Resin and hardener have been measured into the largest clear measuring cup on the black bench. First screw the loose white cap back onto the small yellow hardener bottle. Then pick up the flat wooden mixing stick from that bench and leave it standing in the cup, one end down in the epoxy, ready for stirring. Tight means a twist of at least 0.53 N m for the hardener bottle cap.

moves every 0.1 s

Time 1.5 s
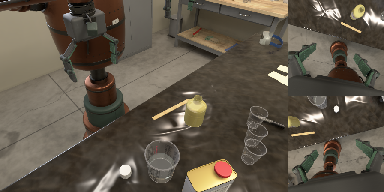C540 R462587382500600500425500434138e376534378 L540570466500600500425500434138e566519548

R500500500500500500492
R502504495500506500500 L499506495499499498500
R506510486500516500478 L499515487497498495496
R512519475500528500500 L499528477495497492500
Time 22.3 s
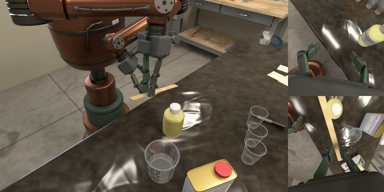C540 R504604379488595472569488429019e426536386 L505644435557581491485500401116e538558479

R504478438478488515500
R506479436477487516500
R507480435477488517500
R508479435477488518500
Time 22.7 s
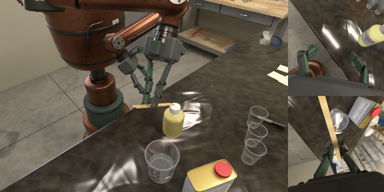C540 R506596354475579445582487445019e435531392 L505644435558581491485500401116e538558479

R507482436478489518500
R507485440480490517500
R505494448484492514500
R503502457488494511500
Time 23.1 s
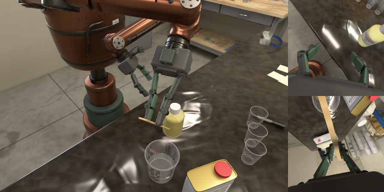C540 R507591334467560427589494455019e445532399 L505644435557581491485500401116e538558479

R501512469492496507500
R499517479
R499517488
R499513493
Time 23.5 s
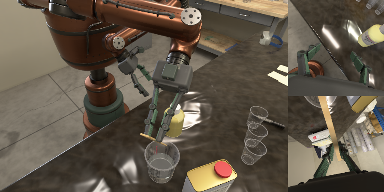C540 R507596326466554423591496458019e448538401 L505645435557581491485500401116e538558479

R500507497
hold
hold
hold
R500508501
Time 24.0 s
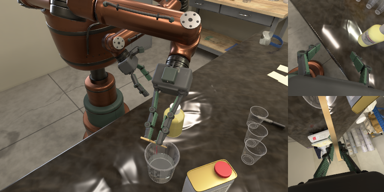C540 R507598326467554423591496458019e448539401 L505644435557581491485500401116e538558479

R500518502
R501529503
R502535503
R502540504
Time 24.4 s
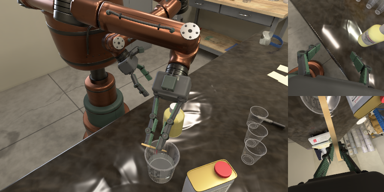C540 R507606326466555423591496458019e450544402 L505644435557581491485500401116e538558479

R502542505
R502542505
R502539504
R502535503
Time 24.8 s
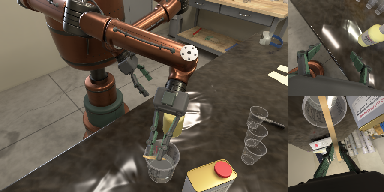C540 R508621328466554423591496458019e453554405 L505644435557581491485500401116e538558479

R501529503
R501522503
R500516502
R501510502
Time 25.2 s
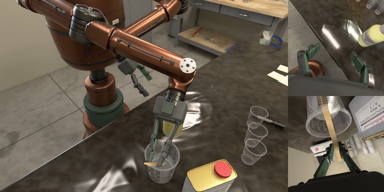C540 R508630329467554423591496458019e455560408 L505644435557581491485500401116e538558479

R500506501
hold
hold
hold
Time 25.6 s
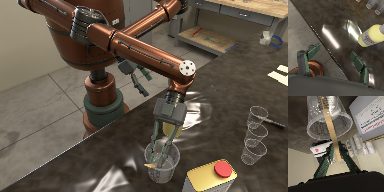C540 R509631329467554423591496458019e455561408 L505644435557581491485500401116e538558479

R500500500500500500529
hold
hold
hold
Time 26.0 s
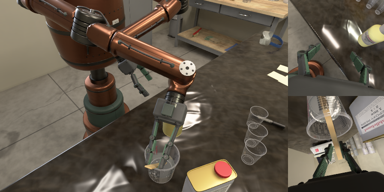C540 R509631329467554423591496458033e455562408 L505645435557581491485500401116e538558479

hold
hold
R500498501
R502494505
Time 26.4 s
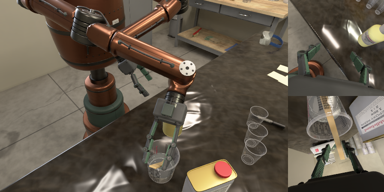C540 R509631329467554423591496458048e455562408 L505645435557581491485500401116e538558479

R503489510
R506483516
R508477520
R509474522
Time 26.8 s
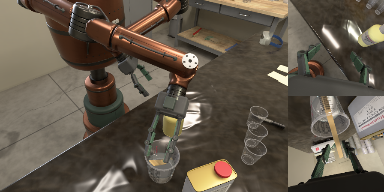C540 R510628332467554423591496458048e455557407 L505645435557581491485500401116e538558479

R508475522
R507480517
R505486512
R502492507
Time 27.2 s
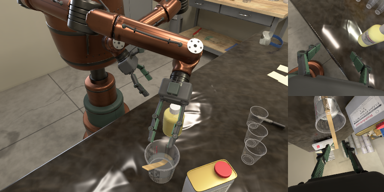C540 R513619340467554423591496458048e456552407 L505644435557581491485500401116e538558479

hold
hold
hold
hold
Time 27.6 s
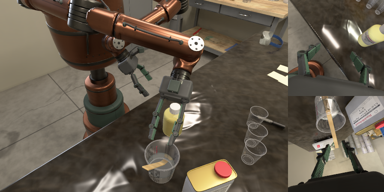C540 R513618340467554423591496458048e456551408 L505645435557581491485500401116e538558479

hold
hold
hold
hold
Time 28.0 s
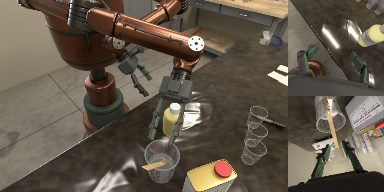C540 R513618340467554423591496458048e456551408 L505644435557581491485500401116e538558479

hold
hold
hold
hold
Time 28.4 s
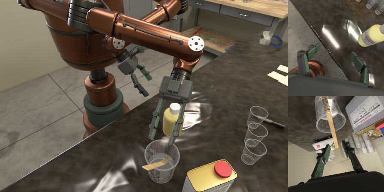C540 R513618340467554423591496458048e456551408 L505644435557581491485500401116e538558479

hold
hold
hold
hold
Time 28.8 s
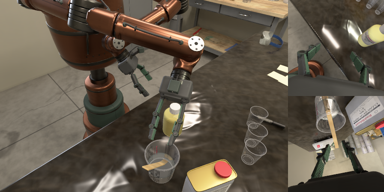C540 R513618340467554423591496458048e456551408 L505644435557581491485500401116e538558479

done
